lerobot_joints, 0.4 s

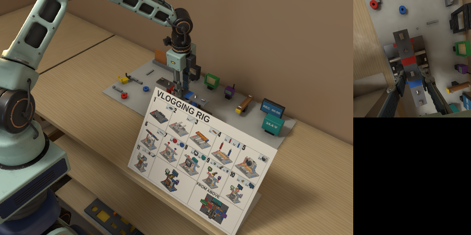R joints -19 52 -48 87 46 55 48, 609 -117 149, 11 -2 -99, 99 1 11, 35. Torso joints 421. Base. Camera -198 -658 912, 60 41 -69, 61 -79 5
{"j1.pos": -18.8, "j2.pos": 52.1, "j3.pos": -48.0, "j4.pos": 86.9, "j5.pos": 46.4, "j6.pos": 55.1, "j7.pos": 47.6, "grip.pos": 26, "t1.pos": 420.5, "forward.pos": 0.0, "left.pos": 0.0, "turn_left.pos": 0.0}

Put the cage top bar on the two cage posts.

{"j1.pos": -18.7, "j2.pos": 51.9, "j3.pos": -47.8, "j4.pos": 87.5, "j5.pos": 46.9, "j6.pos": 54.4, "j7.pos": 47.0, "grip.pos": 33, "t1.pos": 420.5, "forward.pos": 0.0, "left.pos": -0.2, "turn_left.pos": 0.0}
